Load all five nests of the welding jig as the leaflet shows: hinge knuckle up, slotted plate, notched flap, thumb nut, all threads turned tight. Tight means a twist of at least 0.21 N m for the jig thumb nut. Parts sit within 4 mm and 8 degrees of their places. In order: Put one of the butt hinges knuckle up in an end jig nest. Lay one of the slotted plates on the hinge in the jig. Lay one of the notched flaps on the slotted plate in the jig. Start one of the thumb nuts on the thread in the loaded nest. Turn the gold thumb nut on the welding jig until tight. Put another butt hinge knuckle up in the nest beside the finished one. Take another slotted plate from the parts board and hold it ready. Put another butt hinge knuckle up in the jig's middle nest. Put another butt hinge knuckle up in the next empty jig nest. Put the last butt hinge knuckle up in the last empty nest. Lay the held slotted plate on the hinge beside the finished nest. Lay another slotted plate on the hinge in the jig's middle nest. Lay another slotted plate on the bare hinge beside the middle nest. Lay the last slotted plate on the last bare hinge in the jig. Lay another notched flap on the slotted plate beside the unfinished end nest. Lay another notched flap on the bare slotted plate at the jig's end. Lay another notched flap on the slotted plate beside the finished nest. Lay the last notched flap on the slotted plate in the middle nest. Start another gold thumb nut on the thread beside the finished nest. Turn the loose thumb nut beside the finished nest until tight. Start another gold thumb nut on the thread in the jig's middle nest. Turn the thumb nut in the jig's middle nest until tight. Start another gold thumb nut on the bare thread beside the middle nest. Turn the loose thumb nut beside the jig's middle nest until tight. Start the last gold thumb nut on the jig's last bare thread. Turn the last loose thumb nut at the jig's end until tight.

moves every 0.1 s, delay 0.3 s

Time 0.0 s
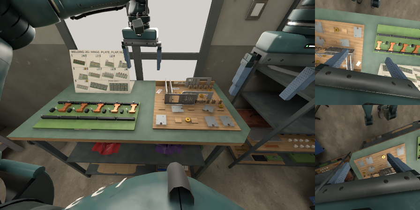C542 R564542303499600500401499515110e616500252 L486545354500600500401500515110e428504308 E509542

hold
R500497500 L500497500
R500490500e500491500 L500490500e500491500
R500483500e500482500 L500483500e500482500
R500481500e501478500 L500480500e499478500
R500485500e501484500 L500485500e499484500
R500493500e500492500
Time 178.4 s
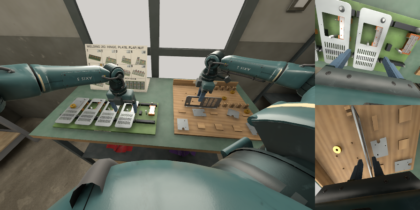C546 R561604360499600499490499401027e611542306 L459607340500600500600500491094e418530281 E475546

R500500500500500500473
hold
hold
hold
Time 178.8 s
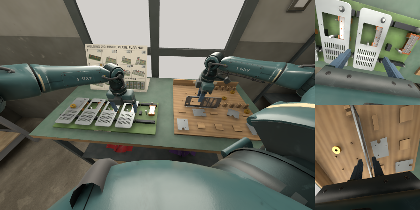C546 R561605360499600499490499401027e611543306 L459607340500600500600500491094e418530281 E475546

hold
hold
hold
hold
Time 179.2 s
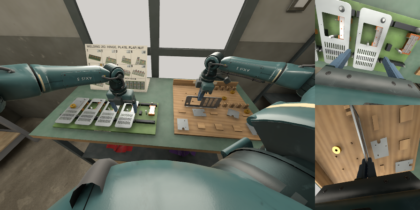C546 R561605360499600499490499401003e611543306 L459607340500600500600500491094e418530281 E475546

R500487500 L498492495502512497512
R499473499500499500500 L496483490504525493500
R489463494499493502500 L494475485508537491500
R477463487498486505500 L493471482510544490500
R462471480498476508500 L493468481512547491500
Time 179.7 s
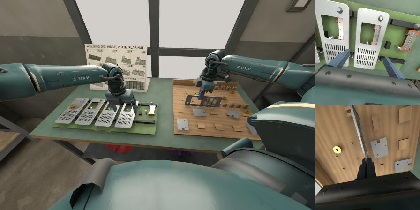C546 R561600360499600499490499400003e611542305 L458604338505600502596496474106e412528279 E475546

R451481473498469511500 L493468481515547491500
R445486470498465514500 L493468481517546492500
R444486469499465515500e489495512 L492468481519546493500e479504482
R444486469502465516500e488494513 L493467481521545495500
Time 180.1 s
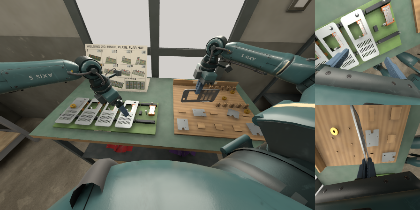C546 R546587352489599495522497402003e609541308 L455591331522597511559496420106e395526267 E475546

R445485469504465517500 L493467480524544495500
R444485469505466517500 L492468480526543496500
R444485470506467518500 L492468481527542498500
R444486470507468519500 L493468482529540499500
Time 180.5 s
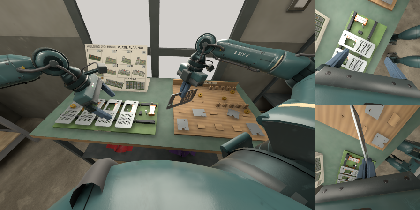C546 R523582340472595487566510426003e604539313 L452577323540589520499522402106e382528253 E475546

R445485470509468519500 L494469482531539499500
R445484470510469520500e472500519 L499476485531536500500
R444484470511470521500 L505486490528530501500
R445484470513471522500 L511499497518518501500
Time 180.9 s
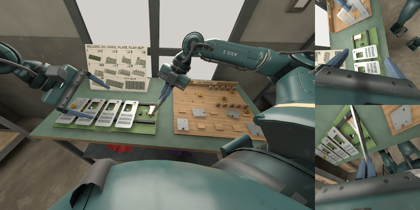C546 R499576328456587479587536466003e595540321 L449564315556578527450558436106e374534240 E475546

R447485471514473522500 L513509503507507500500
R453486475513477519500 L510509503e503500507
R463489481511483516500
R479493489506491510500
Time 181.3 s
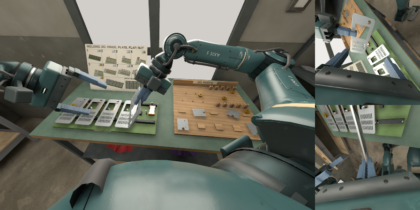C546 R477569315442577473577563512003e581542329 L452562313564570530436571471106e373539237 E475546

R493497496502497504500
hold
hold
L506508504500500501500
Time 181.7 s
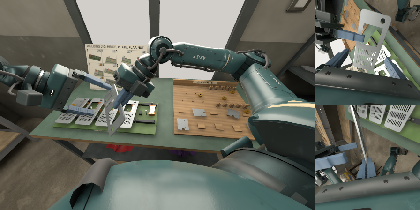C546 R466566310436571470564571530003e574543332 L453563313564570530436571470106e373538237 E475546

L512515508499501501500
L514516509
L510511506
L507508503
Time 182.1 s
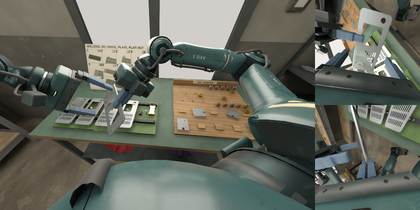C546 R466566310436571470564571530003e574543332 L456566315564571530436570470106e374539240 E475546

L505505502
L503503501
hold
hold
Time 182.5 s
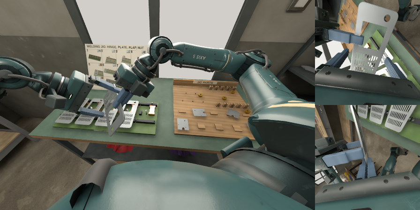C546 R466566310436571470564571530003e574543332 L459569317564571529435570470106e376540244 E475546

L500500500500500500468
hold
hold
hold
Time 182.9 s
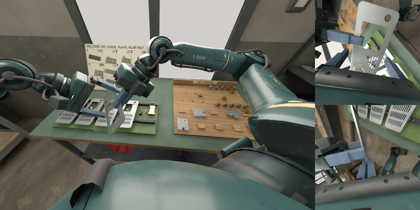C546 R466566310436571470564571530003e574543332 L459570317564571529436570470105e376540244 E475546

hold
hold
hold
hold
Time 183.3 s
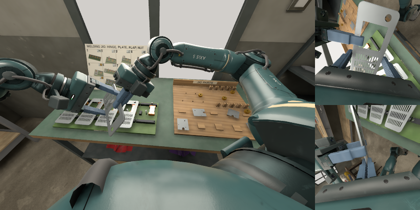C546 R466566310436571470564571530003e574543332 L460570317564571529436570470085e376540244 E475546

R500500500500500500521
hold
hold
hold
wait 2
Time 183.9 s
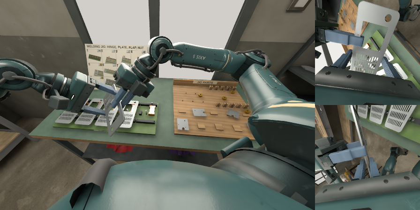C546 R466566310436571470564571530023e574543332 L459570317564571529435570470085e376540244 E475546

R504496502
R511488506
R521483510500501499540
R532484513499502497540
R542494514497504494540 L502503502496495500500
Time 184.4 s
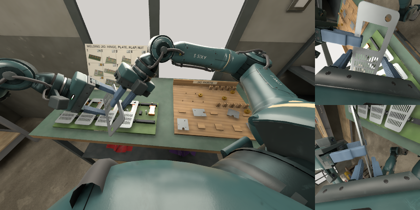C546 R468564311436571470564571530024e576543331 L460570317564571529435570470085e376540244 E475546

R550509515496506491535e540497479 L506508505487487500500
R554519515495508488500 L511514509478477500500
R556522515495509488500 L515518512472469500500
R556523514495509488500 L516520513470464500500
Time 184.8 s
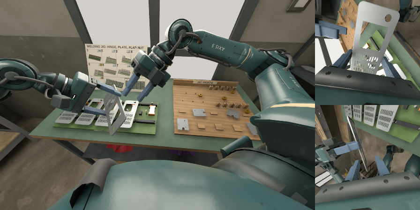C546 R485562317440574471571567524054e590541325 L461572318562573528439568459085e377539246 E475546

R555523514495509487500 L516520514471461501500e526481532
R555522514496509487500 L516521514472459502500e529480531
R555522515496510488500 L516520513474458503500e533482531
R556522515497510488500 L516520513476457504500e535484529
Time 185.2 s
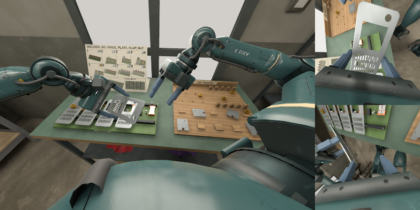C546 R508571322449582473583555509071e605542313 L467580323548585522471539413085e386533259 E475546

R556521515497510488500 L516520513478456505500
R556521515497510488500 L515520513480455506500
R555522515498511488500 L515519514482454506500
R555522515499511488500 L516519514485453507500
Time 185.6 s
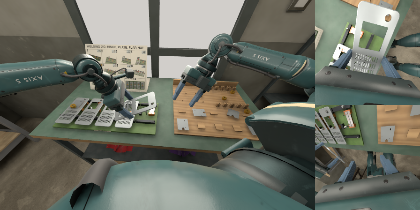C546 R532580328460588475591540494071e615541300 L474588328531594515529505404085e400526271 E475546

R555521514499511488500 L516519513487453509500
R556521514499511488500 L515520512488453510500
R556521515499511488500 L513521512491453511500
R555521515499511489500 L510521509494463509500
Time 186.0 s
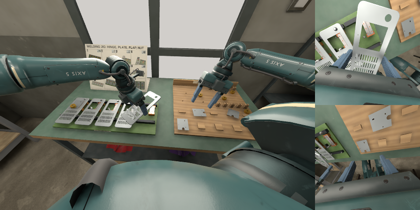C546 R555588334471593478594524478071e620539290 L480597334514599507583492444085e419524281 E475546

R555521515500511489500e505500490 L507520505498482504500
R556521515501511489500e503502493 L503516502500495501500
R555520515501511489500 L501508501
R555520515501512489500
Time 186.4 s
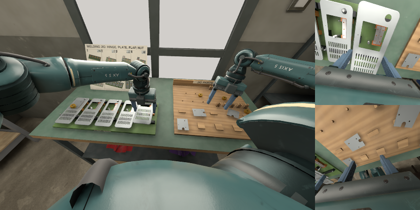C546 R579597339482596480592509462071e622538285 L485605338500600500600500492085e435529286 E475546

R555521515502512489500
R545521512502509491500
R527521507502506494500
R511516504
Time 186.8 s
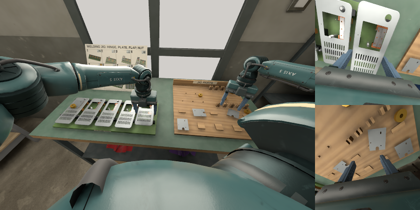C546 R602606345494598483585496447071e622538284 L485608338500600500600500492085e436530286 E475546

R504508502
R501502501
R499500500
hold
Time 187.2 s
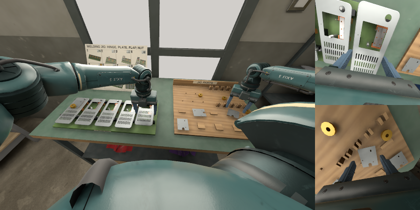C546 R610612347498599484581492442071e622538285 L485608338500600500600500492085e436530286 E475546

L500505499
L500514499500501499500
L499519498
L499515499
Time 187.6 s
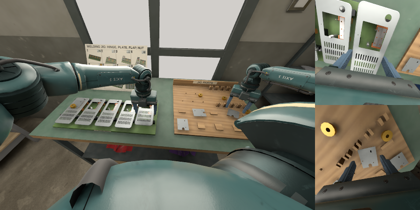C546 R610612347498599485581492442071e622538285 L485608338500600500600500492085e436530286 E475546

L500510500
L501507500
L500505500
L500503500
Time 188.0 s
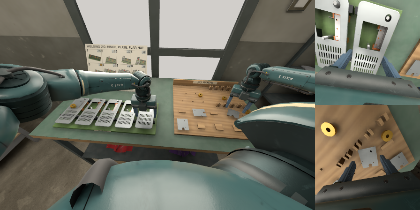C546 R610612347498599485581492442071e622538285 L485614338501600500600499491085e435534286 E475546

L500502500
L500502500
L500501500500500500510
L500501500500500500509
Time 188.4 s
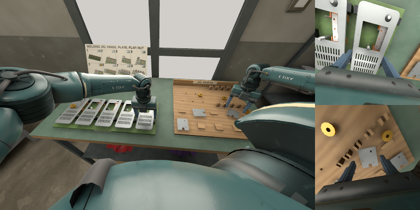C546 R610612347498599485581492442071e622538285 L485616338501600500600499491085e436535287 E475546

hold
hold
L500495500
L500487500
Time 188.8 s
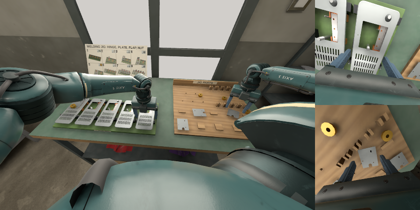C546 R610612347498599485581492442071e622538285 L485616338501600500600500491094e436535287 E475546

L500481500
L500479500
L500484500e500487498
L500492500
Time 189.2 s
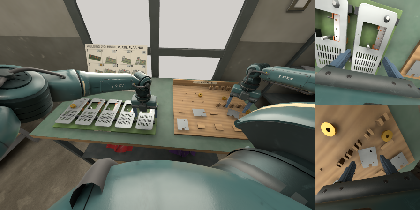C546 R610612347498599485581492442071e622538285 L485612338501600501600499491094e435533286 E475546

L500498500
hold
L500500500
R500504498
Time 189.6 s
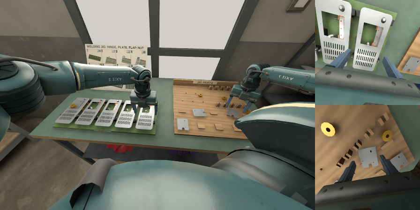C546 R610612347498599485581492442071e622538285 L485608338501600500600499491094e435529286 E475546

R500510495499501500500
R500513494
R500512495
R500509497
R500505499
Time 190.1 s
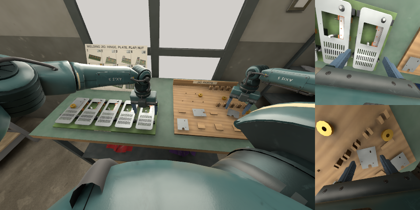C546 R610616346498599484581492442071e622538285 L485608338501600500600499491094e435529286 E475546

R499503500
R499502500
hold
hold
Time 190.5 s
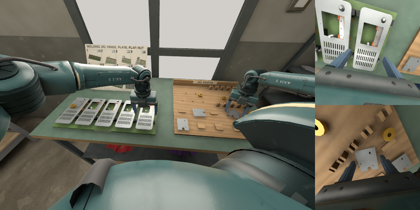C546 R610618345498599484581492442071e622538285 L485608338501600500600499491094e435529286 E475546

R500500500500500500479
hold
hold
hold
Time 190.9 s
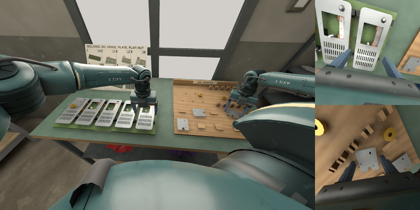C546 R609619345498599484581492442066e622538285 L485608338501600500600499491094e435529286 E475546

hold
hold
R501487500500500500494 L490496491500498500500
R499474500 L478491480500496500500
R488466500501499500500 L466487471500495500500
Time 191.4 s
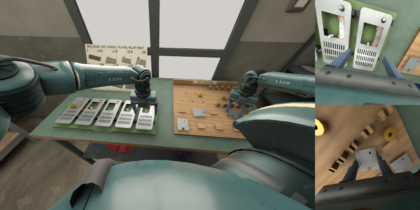C546 R609619345498599484581492442055e622538285 L485608338501600500600499491094e435529286 E475546

R473468501501497500500 L461485465500494500500
R457480502501495500500 L459484463499494500500
R445492503501494501500 L458484462499494500500
R439499503502494501500 L458484463499494500500
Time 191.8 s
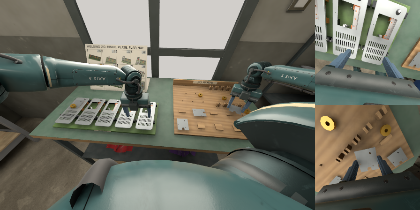C546 R604607345499599485582492443055e623537283 L473603327500600501600500498094e420520280 E475546

R438500503502494501500 L458484462499493500500
R438500502502494502500 L458484462499493500500
R438500502502494502500 L457484462499494500500e465484457
R438500503502494501500 L457484463499494500500
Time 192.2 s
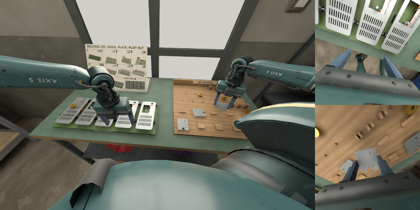C546 R580605347500599487587494450055e619540291 L455596311501600501600499507094e402511267 E475546

R438499503502493501500e475509537 L458484463499493500500
R438499503502493501500e471506537 L458484462499493501500
R439499503502494501500 L457484462499494501500
R439500502502494501500 L458484462499494500500e472512440
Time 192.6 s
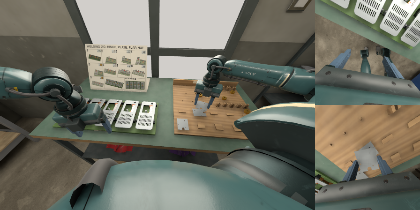C546 R554605348499599489591496458055e611545305 L438590296501600501599499516094e387506247 E475546

R438500502502494501500 L457484463499493500500e473522437
R438500503502493501500 L457484463499493501500e478529438
R439500503502493501500 L457484462499494501500e484535438
R439500502502494501500 L457484462499494501500
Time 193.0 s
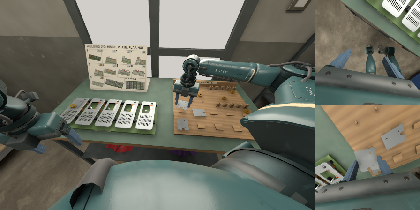C546 R529605350499600492594498467055e595548321 L420583280501600501597499525094e375510222 E475546

R439500502503494501500 L458485463499494501500
R439499503503493500500 L463487468499494500500
R439499503502493500500 L471489475499495500500
R438499503502494501500 L483494486
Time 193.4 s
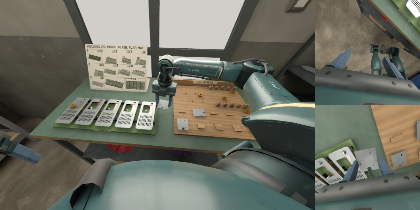C546 R503605351499600495597499476055e574550331 L403576265500600501594499534094e371525196 E475546

R439500503502494501500 L493498495
R439500503503494501500 L498500499
R442501503503494501500
R459507502502495500500
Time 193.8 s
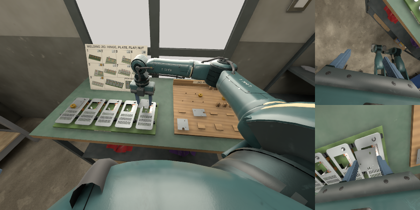C546 R477605353500600497599500485055e549551335 L395573258501600501593499538094e372533187 E475546

R479512502
R494511502
R499504501
hold
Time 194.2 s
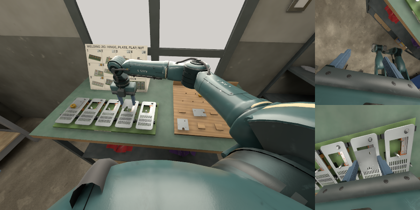C546 R460607354501600500600499492055e531551333 L395574258500600500593500538094e372533187 E475546

hold
R501504502
R502509503
R502511502
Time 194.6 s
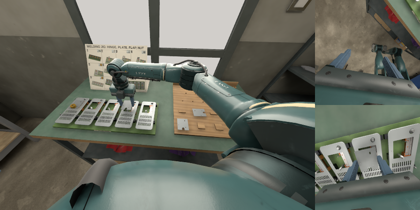C546 R459608354500600500600500492055e531552333 L395574258500600500593500538094e372533187 E475546

R501510501
R500508500
R500506500
R500504500
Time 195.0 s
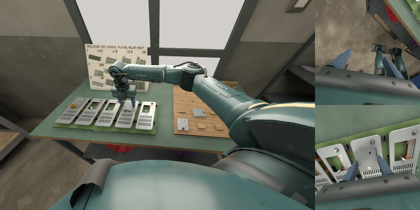C546 R460612355500600500600500492055e531554333 L395574258500600500593500538094e372533187 E475546

R500503500
R500502500
R500501500500500500510
R500501500500500500509
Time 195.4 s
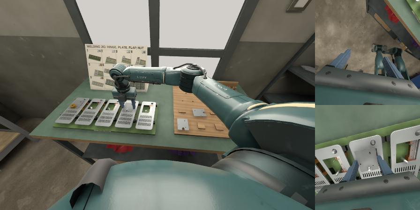C546 R460614355500600500600500492055e531555333 L395573258500600500593500538094e372533187 E475546

hold
hold
hold
hold
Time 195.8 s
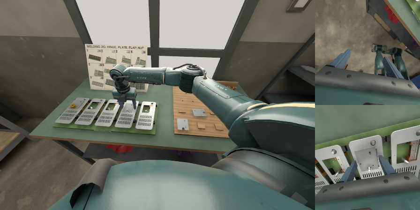C546 R460615355500600500600500492064e531555333 L395574258500600500593500538094e372533187 E475546

R500488500
R502476499500500500507
R514471497
R530477494
R545487492
R553496490
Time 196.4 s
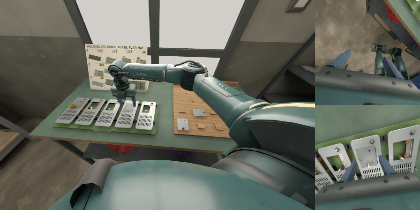C546 R462607354500600500600500492071e534551334 L395574258500600500593499538094e372533187 E475546

R557501489
R557502488
R557502488
R558503488
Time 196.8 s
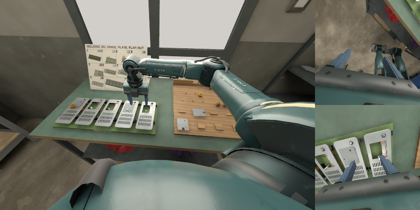C546 R482604350500600501600500492071e555550335 L395574258501600500593499538094e372533187 E475546

R558502489
R557502488
R557502488
R558502488
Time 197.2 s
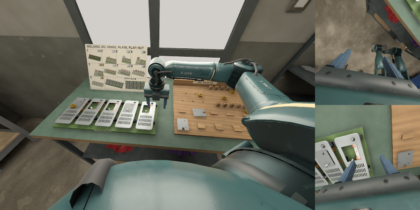C546 R506604345500600501600500492071e579550329 L395574258501600500593499538094e372533187 E475546

R558502489
R557502489
R557501489
R557501489
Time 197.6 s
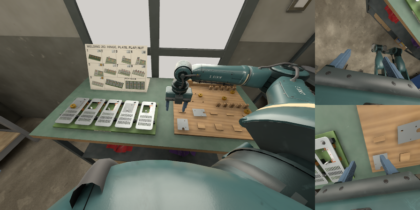C546 R530605339500600500600500492071e601548316 L395574258501600500593499538094e372533187 E475546

R557502489
R557502488
R557502488e523487448
R557501489
